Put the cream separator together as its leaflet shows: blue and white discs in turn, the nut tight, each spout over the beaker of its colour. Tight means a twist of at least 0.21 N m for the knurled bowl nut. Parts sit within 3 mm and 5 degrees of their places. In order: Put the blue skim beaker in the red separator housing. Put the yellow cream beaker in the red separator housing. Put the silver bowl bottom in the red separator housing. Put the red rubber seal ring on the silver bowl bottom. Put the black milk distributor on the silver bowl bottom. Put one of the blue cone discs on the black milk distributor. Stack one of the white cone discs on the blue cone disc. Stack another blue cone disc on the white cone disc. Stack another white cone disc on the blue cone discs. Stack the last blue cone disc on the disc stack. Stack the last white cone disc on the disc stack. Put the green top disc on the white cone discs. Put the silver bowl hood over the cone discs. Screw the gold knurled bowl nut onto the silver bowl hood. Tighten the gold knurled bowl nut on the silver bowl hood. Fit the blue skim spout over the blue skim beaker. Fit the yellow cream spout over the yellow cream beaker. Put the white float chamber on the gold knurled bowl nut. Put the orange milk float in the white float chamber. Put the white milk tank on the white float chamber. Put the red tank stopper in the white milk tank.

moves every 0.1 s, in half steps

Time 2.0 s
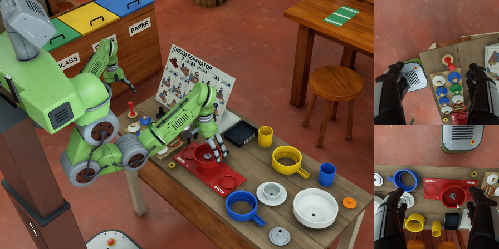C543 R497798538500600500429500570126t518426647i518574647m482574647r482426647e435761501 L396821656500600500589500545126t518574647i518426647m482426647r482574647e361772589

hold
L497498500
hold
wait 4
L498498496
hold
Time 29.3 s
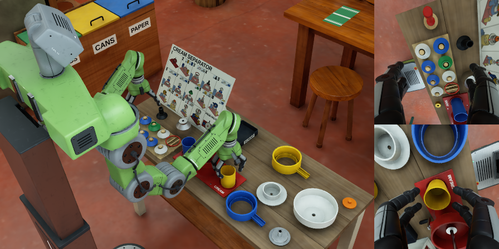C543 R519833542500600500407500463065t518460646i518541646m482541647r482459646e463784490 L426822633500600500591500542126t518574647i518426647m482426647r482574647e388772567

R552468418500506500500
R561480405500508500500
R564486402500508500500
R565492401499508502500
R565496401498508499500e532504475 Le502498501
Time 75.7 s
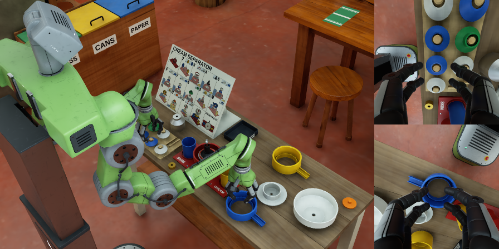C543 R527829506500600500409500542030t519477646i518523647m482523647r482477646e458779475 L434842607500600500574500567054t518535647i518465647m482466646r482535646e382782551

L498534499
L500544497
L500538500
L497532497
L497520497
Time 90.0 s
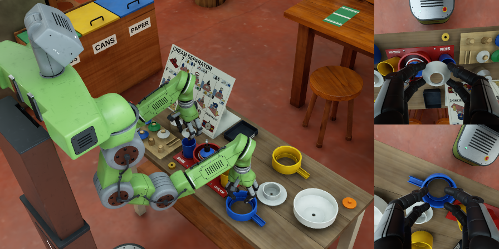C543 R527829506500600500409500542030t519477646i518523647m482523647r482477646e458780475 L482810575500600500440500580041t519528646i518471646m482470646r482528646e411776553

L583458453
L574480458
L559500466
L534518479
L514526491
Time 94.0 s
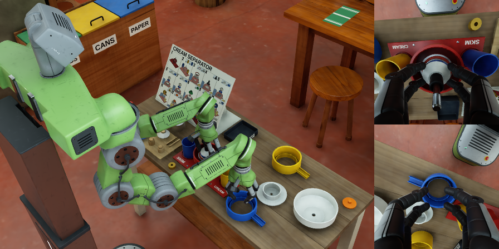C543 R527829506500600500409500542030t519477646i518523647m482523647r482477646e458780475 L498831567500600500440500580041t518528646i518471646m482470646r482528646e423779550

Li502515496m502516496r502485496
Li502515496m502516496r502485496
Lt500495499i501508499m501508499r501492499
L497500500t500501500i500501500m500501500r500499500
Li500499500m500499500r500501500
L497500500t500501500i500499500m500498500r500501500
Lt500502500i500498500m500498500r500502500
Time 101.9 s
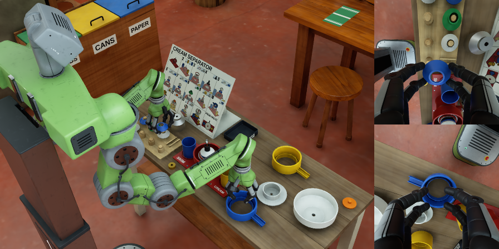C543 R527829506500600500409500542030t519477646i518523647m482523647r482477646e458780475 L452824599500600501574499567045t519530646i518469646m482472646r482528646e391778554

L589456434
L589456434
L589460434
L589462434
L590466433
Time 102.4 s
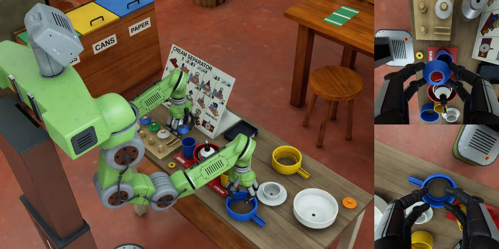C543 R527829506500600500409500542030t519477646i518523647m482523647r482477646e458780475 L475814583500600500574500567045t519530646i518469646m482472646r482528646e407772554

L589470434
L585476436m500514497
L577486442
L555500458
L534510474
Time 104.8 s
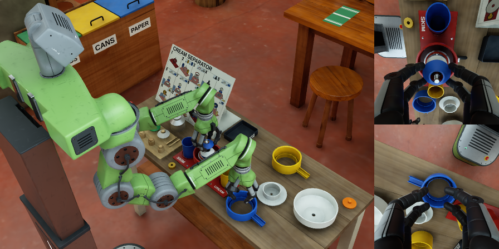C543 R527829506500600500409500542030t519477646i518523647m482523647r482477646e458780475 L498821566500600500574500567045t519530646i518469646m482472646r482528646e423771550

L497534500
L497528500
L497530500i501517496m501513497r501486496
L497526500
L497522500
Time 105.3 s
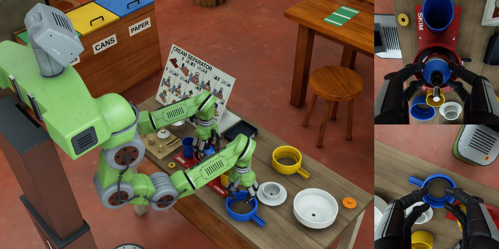C543 R527829506500600500409500542030t519477646i518523647m482523647r482477646e458780475 L498829566500600500574500567045t519530646i518469646m482472646r482528646e423774550

hold
hold
hold
L496500499t499494498i501509498m501507499r501493498
L497502500t500501500i500501500m500501500r500499500
Li500499500m500499500r500501500
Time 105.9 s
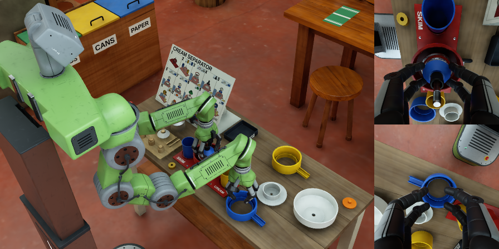C543 R527829506500600500409500542030t519477646i518523647m482523647r482477646e458780475 L498830566500600500574500567046t519531646i518469646m482472646r482528646e422774550

Lt500501500i500498500m500498500r500501500
Lt500502500i500498500m500498500r500502500
L496496502t500503500i500498500m500497500r500503500
L495480503502500501500i500497500m500497500r500503500
L491462508t500501500i500499500
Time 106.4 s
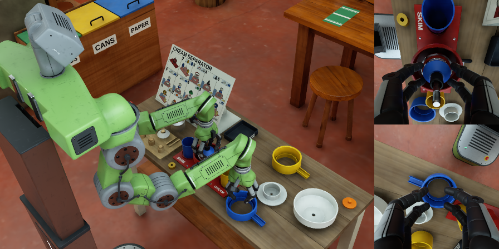C543 R527829506500600500409500542030t519477646i518523647m482523647r482477646e458780475 L497829567500600500574500567053t519535647i518466646m482468646r482532646e422774550

L475458523m500498500r500502500
L455466546m500498500r500502500
L436482564m500498500r500502500
L427494574
L422506581t499500500
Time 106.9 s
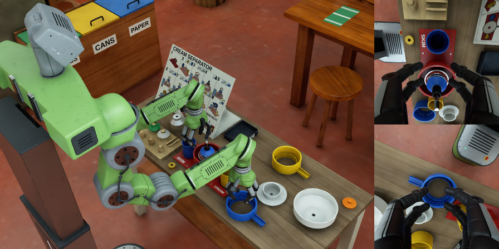C543 R527829506500600500409500542030t519477646i518523647m482523647r482477646e458780475 L488822577500600501574499567053t519535646i518465646m482466646r482534646e414775554

L423512582
L423518579
L425522578
L425526578
L426530576
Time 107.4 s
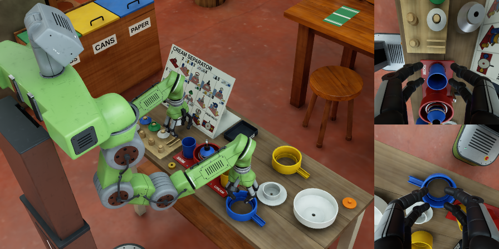C543 R527829506500600500409500542030t519477646i518523647m482523647r482477646e458780475 L469827597500600500574500567053t518535646i518465646m482466646r482534646e402779559

L427534574
L428538573
L437540567
L447542555
L463538537
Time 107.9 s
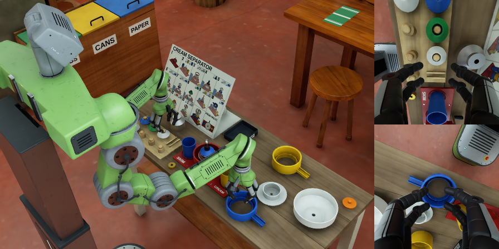C543 R527829506500600500409500542030t519477646i518523647m482523647r482477646e458780475 L451836616500600500574500567053t518535646i518465646m482466646r482534646e396782563

L477530520
L489516506
L496504502
hold
hold
hold
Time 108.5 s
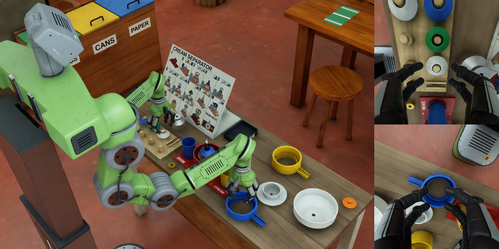C543 R527829506500600500409500542030t519477646i518523647m482523647r482477646e458780475 L447842620500600501574500567053t518535646i518465646m482466646r482534646e395783563

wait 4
L500500497
hold
hold
hold
L498516499498502499500
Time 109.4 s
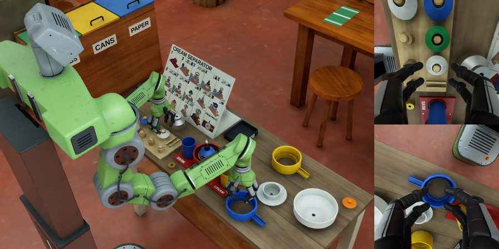C543 R527829506500600500409500542030t519477646i518523647m482523647r482477646e458780475 L448842619500600501574500567053t518535646i518465646m482466646r482534646e395783563

L500532497
L500544497
L500542500
L498534499
L498520499
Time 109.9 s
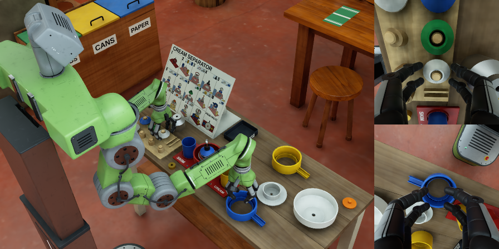C543 R527829506500600500409500542030t519477646i518523647m482523647r482477646e458780475 L448851619500600499575501566053t518535646i518465646m482466646r482534646e395785564

hold
hold
hold
hold
L497502500t500495500i500505500m500505500r500495500
hold
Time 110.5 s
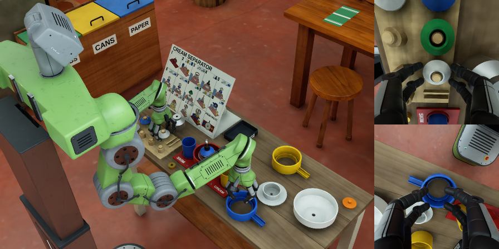C543 R527829506500600500409500542030t519477646i518523647m482523647r482477646e458780475 L448853619500600500575500566052t518534647i518466646m482466646r482534646e395785563

L497502500t500495500i500505500m500505500
Lt501500500i500500501m500500501r500495500
Lt500496499i500506499m500506499r500495499
Lt500492498i500513497m500513497r500489497
Lt500488497i500518495m500518495r500483495
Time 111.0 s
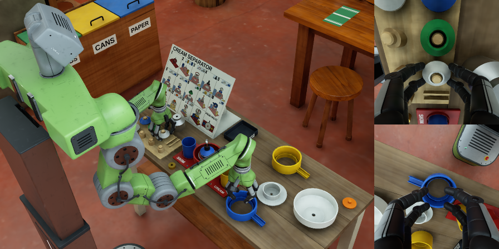C543 R527829506500600500409500542030t519477646i518523647m482523647r482477646e458780475 L448853619500600500575500566044t518530646i518470646m482470646r482529646e395786563

hold
Li500515496r500484496
L498496499
L498486499
L498472499
L501458498
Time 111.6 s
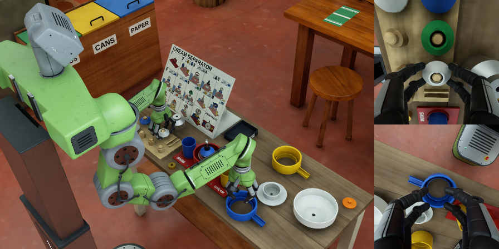C543 R527829506500600500409500542030t519477646i518523647m482523647r482477646e458780475 L448851619500600500575500566043t519530646i518470646m482471646r482529646e394785563

L507448492
L522438474
L538428456
L554426441
L561430433
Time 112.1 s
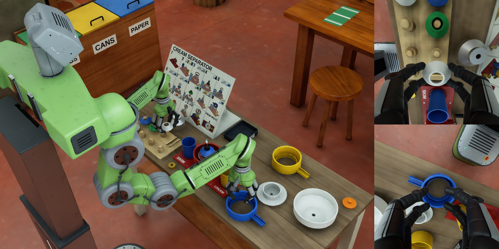C543 R527829506500600500409500542030t519477646i518523647m482523647r482477646e458780475 L453837613501600500575499566043t519529646i518470646m482471646r482529646e397782561

L567436429
L569440427
L569444427
L567448426
L570452423
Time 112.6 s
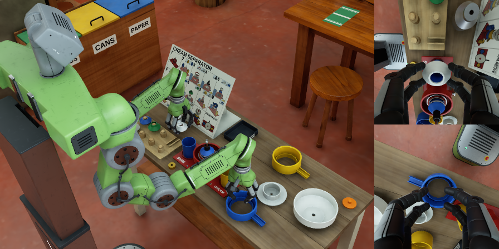C543 R527829506500600500409500542030t519477646i518523647m482523647r482477646e458780475 L471821595500600500575500566043t519529646i518470646m482471646r482528646e406776558

L570452423500498500500
L571456421
L570462423
L566472427
L559482435
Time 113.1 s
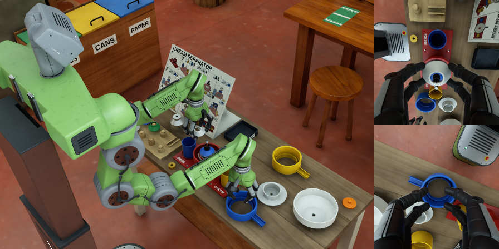C543 R527829506500600500409500542030t519477646i518523647m482523647r482477646e458780475 L491810574500600501574500567043t519529646i518470646m482471646r482528646e420768553

L542498452
L523508470
L509510487
hold
hold
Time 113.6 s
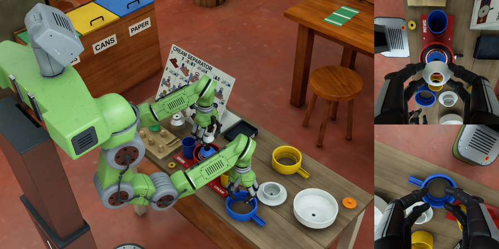C543 R527829506500600500409500542030t519477646i518523647m482523647r482477646e458780475 L498811566500600500574500567043t519529646i518470646m482471646r482528646e425767551

hold
hold
hold
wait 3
L496498502
hold
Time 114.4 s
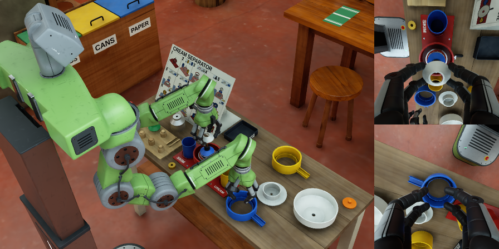C543 R527829506500600500409500542030t519477646i518523647m482523647r482477646e458780475 L498811566500600500574500567043t519529646i518470646m482471646r482528646e425767551

L496498502
hold
hold
L496516499
L496534499
L496548499
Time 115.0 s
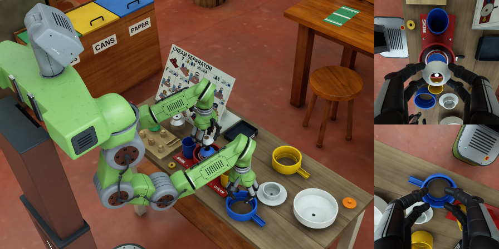C543 R527829506500600500409500542030t519477646i518523647m482523647r482477646e458780475 L497814567500600500574500567043t519529646i518470646m482471646r482528646e424769551

L497550500
L497544500
L497534500
L497528500
L496526499
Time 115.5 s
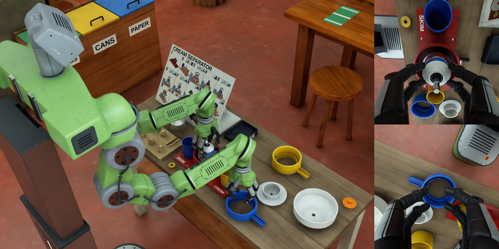C543 R527829506500600500409500542030t519477646i518523647m482523647r482477646e458780475 L498826567500600500574500567043t519529646i518471646m482471646r482528646e423773550

L497522500
L497518500t499489497i501515497m501515497r501485496
L497510500
hold
hold
L497500500t500492498i501511497m501512497r501489497
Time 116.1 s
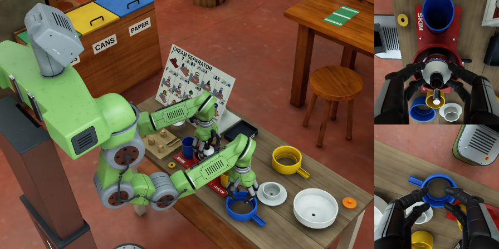C543 R527829506500600500409500542030t519477646i518523647m482523647r482477646e458780475 L497829567500600500574500567043t519529646i518470646m482471646r482528646e422775550

Lt500497499i500504499m500504499r500496499
L497500500t500501500i500499500m500499500r500501500
Lt500501500i500499500m500499500r500501500
Lt500502500i500498500m500498500r500502500
L497494500t500502500i500498500m500498500r500502500
L495478503t500503500i500497500m500497500r500503500
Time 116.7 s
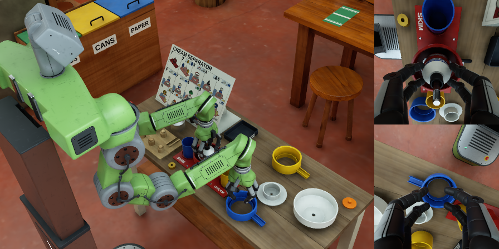C543 R527829506500600500409500542030t519477646i518523647m482523647r482477646e458780475 L497829567500600500574500567048t519532646i518468646m482468646r482531646e422775550

L489462509
L470460532m500498500r500502500
L447468555r500502500
Re502502501 L428480573e455500524
L419492584t500501500
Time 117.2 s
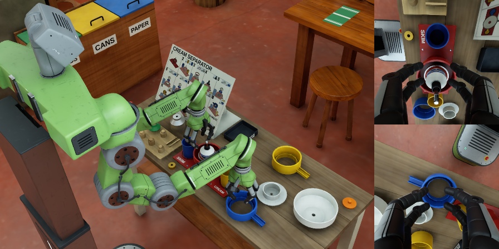C543 R527829506500600500409500542030t519477646i518523647m482523647r482477646e458780475 L488821576501600500574499567052t519534646i518466646m482466646r482534646e416775553

L417502587
L417508587
L418510588
L417512589
L417516587
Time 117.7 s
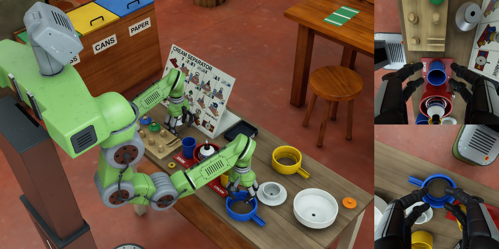C543 R527829506500600500409500542030t519477646i518523647m482523647r482477646e458780475 L468823599501600500574500567053t519535646i518466646m482466646r482534646e403777559

L417518587
L418520585
L418522585
L419524584
L418526585
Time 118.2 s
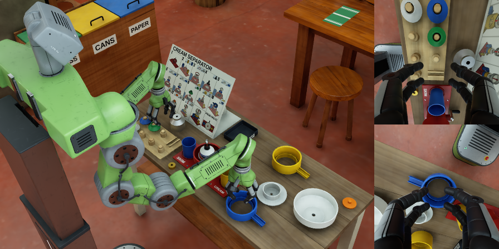C543 R527829506500600500409500542030t519477646i518523647m482523647r482477646e458780475 L447829621500600500574500567053t519535646i518466646m482466646r482534646e395779565

L421528585
L421532582
L429534576
L436536564
L455534546
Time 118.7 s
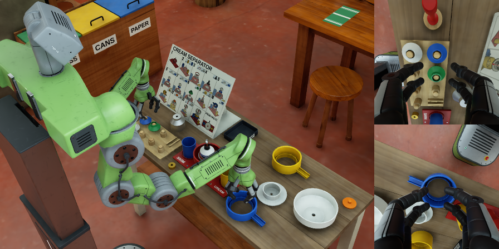C543 R527829506500600500409500542030t519477646i518523647m482523647r482477646e458780475 L428837641500600500574500567053t519535646i518466646m482466646r482534646e391779574

L472528529
L488518511
hold
L500498497500502500500
hold
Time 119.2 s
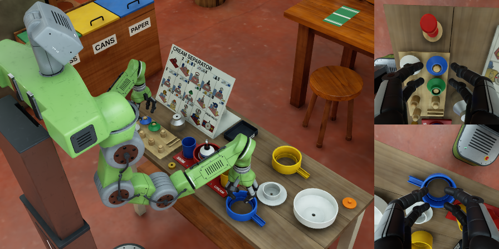C543 R527829506500600500409500542030t519477646i518523647m482523647r482477646e458780475 L425842645500600500575500567053t519535646i518466646m482466646r482534646e390780576

hold
hold
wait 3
L501498496
hold
hold
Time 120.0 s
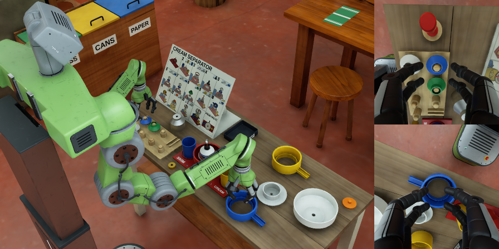C543 R527829506500600500409500542030t519477646i518523647m482523647r482477646e458780475 L425842644500600500575500566053t519535646i518466646m482466646r482534646e390779576

hold
L500516497
L500534497501498498500
L500546497
L500542500
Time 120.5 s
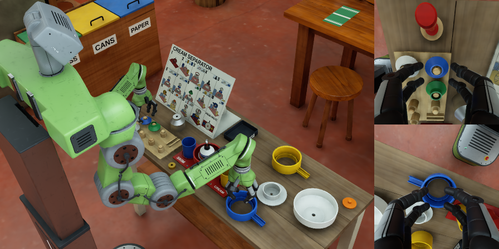C543 R527829506500600500409500542030t519477646i518523647m482523647r482477646e458780475 L425847644500600500574500567053t519535646i518466646m482466646r482534646e390781576

L498532499
L500520497
hold
hold
L498498499
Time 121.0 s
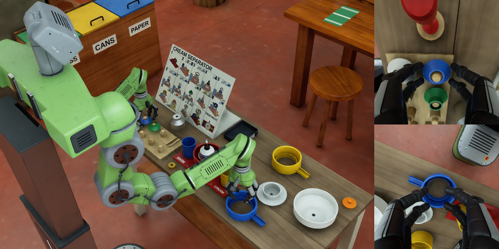C543 R527829506500600500409500542030t519477646i518523647m482523647r482477646e458780475 L425852644500600500574500567053t519535646i518466646m482466646r482534646e390782576

hold
Lt499498500i500502500m500503500r500498500
L497500500t499496500i500505500m500505500r500496500
L496502502r500496500
Lt500496500i500505500m500505500r500496500
Lt500501500i500499500m500505500r500496500
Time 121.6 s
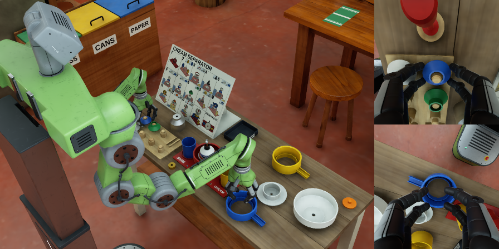C543 R527829506500600500409500542030t519477646i518523647m482523647r482477646e458780475 L425853645500600500574500567048t518532646i518468646m482470646r482531646e390782576

Lt501500500i500501500m500501500r500501500
Lt500495500i500507499m500506499r500495500
Lt500490498i500514497m500512497r500488498
Lt500487497i500518495m500517495r500483496
Lr500485496
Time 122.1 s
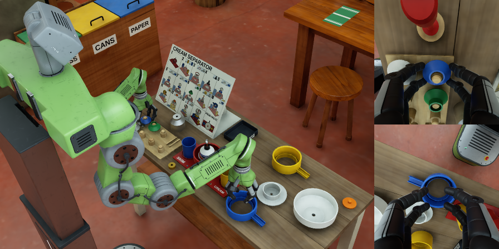C543 R527829506500600500409500542030t519477646i518523647m482523647r482477646e458780475 L425853645500600500574500567046t518531646i518469646m482472646r482529646e390782576

L500496500i500517496m500515496
L500484500
L501472498
L504460493
L512454484499500502500
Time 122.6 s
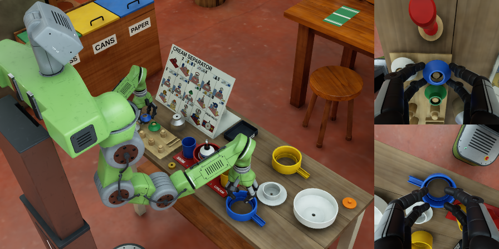C543 R527829506500600500409500542030t519477646i518523647m482523647r482477646e458780475 L425848644500600500574499567045t519531646i518470646m482473646r482528646e390781575

L530446465
L549444444
L565444429
L572446420
L575448417
